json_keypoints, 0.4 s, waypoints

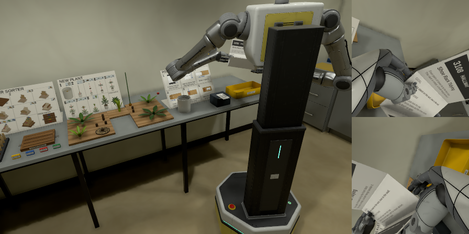R 497 -71 1040, 20 97 10, 86 -13 -49, 80, tips 11 1 134, 25 97 135, 6 98 135, -11 100 132. L 548 84 1102, -2 -98 -21, -93 -6 36, 0, tips 19 -51 131, 25 -63 133, 6 -60 129, -11 -77 131. Base. Camera -1135 553 1530, 88 -2 -47, -5 -100 -5
{"right": {"points": [472.5, -188.2, 1028.5, 453.7, -64.9, 1065.1, 539.8, -77.7, 1015.7], "thumb": [10.5, 1.3, 133.7], "index": [24.8, 96.9, 135.3], "middle": [6.4, 98.3, 135.2], "ring": [-11.4, 99.8, 131.7]}, "left": {"points": [550.8, 201.7, 1127.7, 539.1, 83.8, 1105.9, 557.7, 85.0, 1098.8], "thumb": [18.9, -50.8, 130.8], "index": [24.8, -62.8, 132.7], "middle": [6.2, -59.8, 129.2], "ring": [-11.2, -76.6, 131.3]}, "base": [0.0, 0.0, 0.000]}

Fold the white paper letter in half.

{"right": {"points": [472.9, -188.0, 1028.0, 456.6, -65.0, 1063.0, 537.5, -77.0, 1016.6], "thumb": [10.0, -0.9, 133.7], "index": [24.8, 87.8, 135.3], "middle": [6.3, 90.3, 135.2], "ring": [-11.4, 93.9, 131.7]}, "left": {"points": [551.5, 201.2, 1128.1, 539.6, 83.4, 1106.2, 558.3, 84.5, 1099.0], "thumb": [24.5, -78.6, 114.4], "index": [22.3, -46.8, 125.3], "middle": [5.6, -48.2, 121.6], "ring": [-11.3, -76.5, 131.3]}, "base": [0.0, 0.0, -0.001]}
